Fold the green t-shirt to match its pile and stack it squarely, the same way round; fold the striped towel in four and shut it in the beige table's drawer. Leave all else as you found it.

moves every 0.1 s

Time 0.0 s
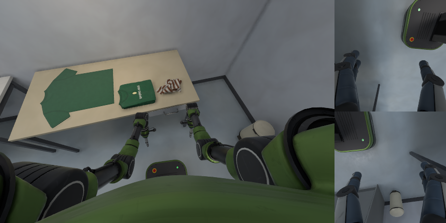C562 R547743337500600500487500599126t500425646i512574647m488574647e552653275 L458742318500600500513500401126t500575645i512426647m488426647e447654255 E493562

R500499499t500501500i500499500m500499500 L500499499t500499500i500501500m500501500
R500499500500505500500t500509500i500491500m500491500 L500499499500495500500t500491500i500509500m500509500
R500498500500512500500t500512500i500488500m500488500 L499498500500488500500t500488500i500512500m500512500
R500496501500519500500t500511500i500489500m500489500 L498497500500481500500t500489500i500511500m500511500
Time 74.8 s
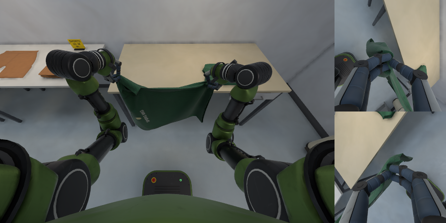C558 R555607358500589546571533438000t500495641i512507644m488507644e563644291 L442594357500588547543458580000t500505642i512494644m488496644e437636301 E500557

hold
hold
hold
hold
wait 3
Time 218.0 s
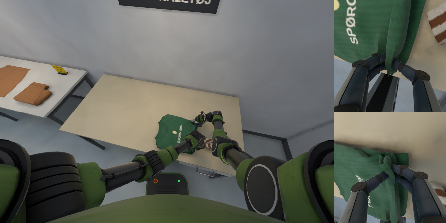C558 R560739364473596508594528480001t500491642i512509644m488510645e569646285 L548739313473596508594528480002t500510642i512490645m488490645e481647266 E500557

R478488503503500499500 L478488503503500500500
R475485504504500499500 L475486505503500500500
R472483504504500500500 L472484506504500500500
R468479506505500500500 L468481506505500499500
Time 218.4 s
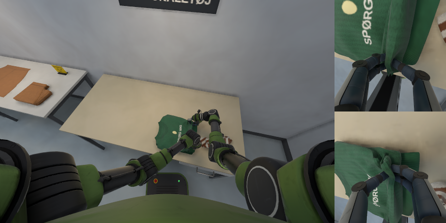C558 R553735366474596511594528482001t500491642i512509644m488510645e565649280 L541735315474596511594528481002t500510642i512490645m488490645e472652262 E500557

R464477507506500499500 L464478506506500499500
R459474508507500499500 L459474507506500498500
R456471508507500498500 L456471508507500498500
R452468508507501497500 L452468509507500497500
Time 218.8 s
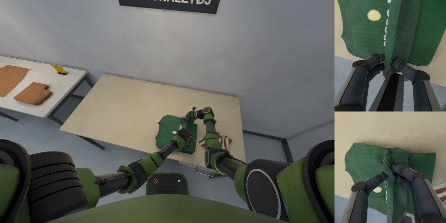C558 R540727369475595517595527484001t500491642i512509644m488510645e560652275 L529727318476596517595527483002t500510642i512490645m488490645e460656255 E500557

R450465509507501496500 L450466510507500496500
R448463510508501495500 L448464511508501495500
R447462511508501494500 L447463511508501495500
R447461510509501494500 L446462510508501494500
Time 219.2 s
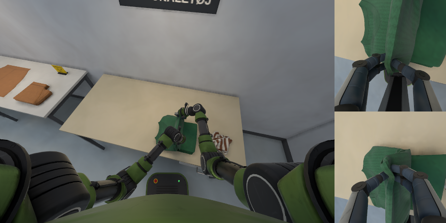C558 R524715373481595525596523485001t500491642i512509644m488510645e555654270 L512715322482595526596522484002t500510642i512490645m488490645e448658245 E500557

R447460510509501493500 L447461510508501494500
R448459510509502493500 L448460510509502493500
R449459510509502493500 L450460510509502493500
R451459509509502493500 L451460509509502493500
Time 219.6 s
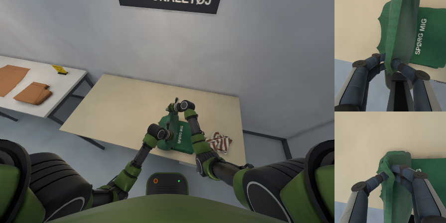C558 R507702377490593535597516485001t500491642i512509645m488510645e549653270 L495702326491593535598515484002t500510642i512490645m488490645e441658234 E500557

R452460509508502493500 L452461509508502493500
R453460509508502493500 L453461509508502493500
R455460509508503493500 L455461509508502493500
R457461508507503493500 L458461508507502494500
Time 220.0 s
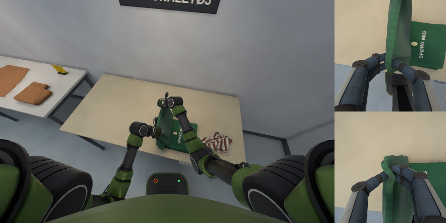C558 R492689380499590543598509484001t500491642i512509645m488510645e543651274 L480689329500590543598508483002t500510642i512490645m488490645e442657226 E500557

R459461507506502494500 L460462508506502494500
R463461507506502494500 L463462507505502495500
R466462507505502495500 L465463507505502496500
R469463506504502496500 L468463506504502497500
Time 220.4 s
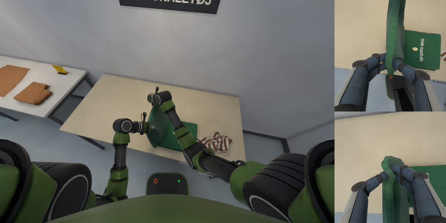C558 R479677383506587549598503481001t500491642i512509645m488510645e535648279 L467677332507587549598503481002t500510642i512490645m488490645e446657227 E500557

R471464505503501497500 L471465505504501497500
R474466504503501497500 L474466504503501498500
R477468504503501498500 L477469504503501498500
R480471504503501498500 L479471504
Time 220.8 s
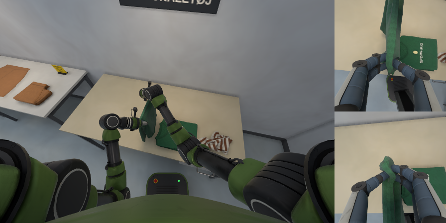C558 R470665385510585552598501480001t500491642i512509645m488510645e528643284 L458666334511585552598500479002t500510642i512490645m488491645e447657233 E500557

R482474503 L482475503502501499500
R488482502501501499500 L488482501
hold
hold
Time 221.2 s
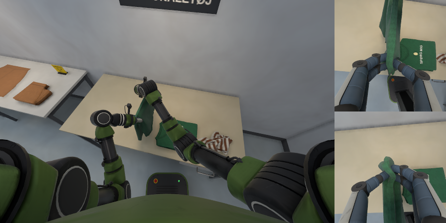C558 R465659386512584553598500479001t500491642i512509645m488510645e524640286 L453659335512584553598500478002t500510642i512490645m488491645e447658238 E500557

hold
hold
hold
hold
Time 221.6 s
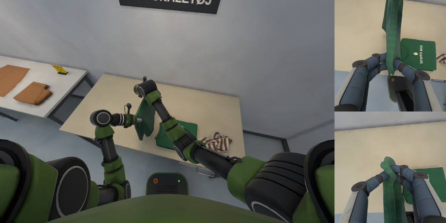C558 R465659386512584553598500479001t500491642i512509645m488510645e524640287 L453659335512584553598500478002t500510642i512490645m488491645e447658238 E500557

R503499499 L503499499
hold
hold
hold
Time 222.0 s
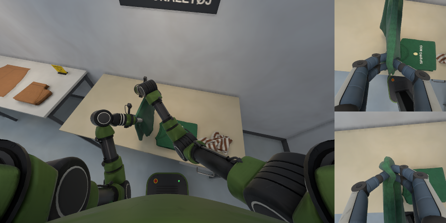C558 R465659386512584553598500479001t500491642i512509645m488510645e524640286 L453659335512584553598500478002t500510642i512490645m488491645e447658238 E500557

hold
hold
hold
hold
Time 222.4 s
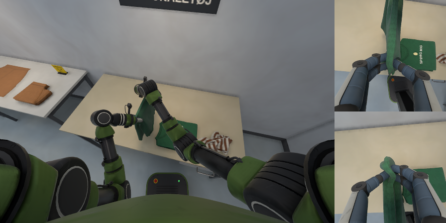C558 R465659386512584553598500479001t500491642i512509645m488510645e524640287 L453659335512584553598500478002t500510642i512490645m488491645e447658238 E500557

hold
hold
hold
hold
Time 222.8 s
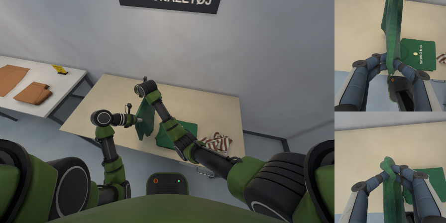C558 R465659386512584553598500479001t500491642i512509645m488510645e524640287 L453659335512584553598500478002t500510642i512490645m488490645e447658238 E500557

hold
hold
hold
hold
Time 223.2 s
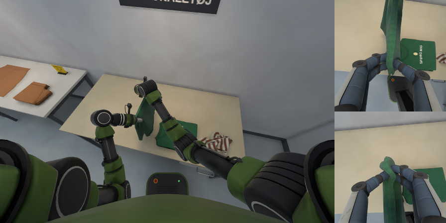C558 R465659386512584553598500479001t500491642i512509645m488510645e524640287 L453659335512584553598500478002t500510642i512490645m488490645e447658238 E500557

hold
hold
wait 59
B500501500
B501504500
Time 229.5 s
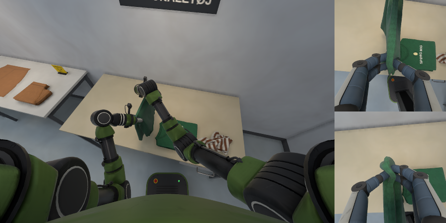C558 R465659386512584553598500479001t500491642i512509645m488510645e524640287 L453659335512584553598500478002t500510642i512490645m488490645e447658238 E500557

B502508500
R500500499 B503513500
B504517500
B505522500
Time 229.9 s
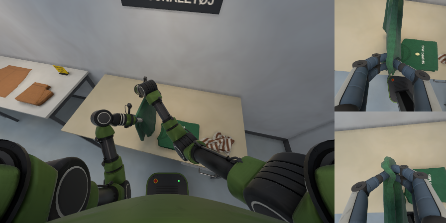C558 R465659386512584553598500479001t500491642i512509645m488510645e524640286 L453659336512584553598500478002t500510642i512490645m488490645e447658238 E500557

B505526500
B506530500
B507533500
B508536500
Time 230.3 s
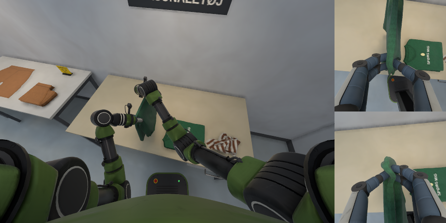C558 R465659386512584553598500479001t500491642i512509645m488510645e526640286 L453659335512584553598500478002t500510642i512490645m488490645e448658238 E500557

B509540499
B510544499
B510548500
B511550500
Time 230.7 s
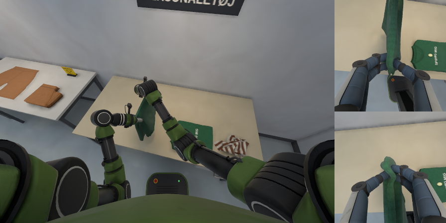C558 R465659386512584553598500479001t500491642i512509645m488510645e526640286 L453659335512584553598500478002t500510642i512490645m488490645e449658237 E500557

B512553500
B512556500
B512559500
B513561499
